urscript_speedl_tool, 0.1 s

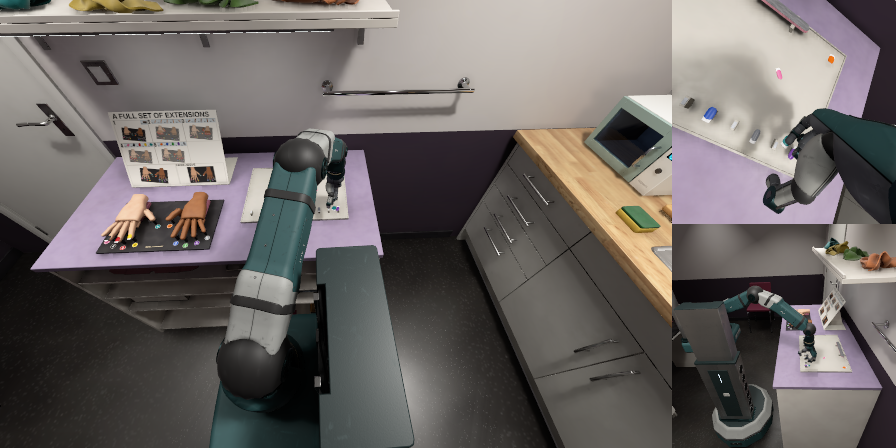R -22 727 662, -12 81 -57, 17 59 79, 34, tips 15 13 112, 16 80 113, 6 44 74. Base. Head -94 52. Camera 781, 0 78 62, 100 0 0

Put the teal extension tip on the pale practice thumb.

speedl(in_tool([-0.023, 0.031, 0.000, -0.75, 0.02, -0.01]), a=5)
rq_move(203)
set_thumb([0.000, 0.000, 0.000])
set_index([-0.004, -0.016, 0.001])
set_middle([0.000, 0.000, 0.000])
set_base([0.000, 0.000, 0.00])
set_head([0.00, 0.00])
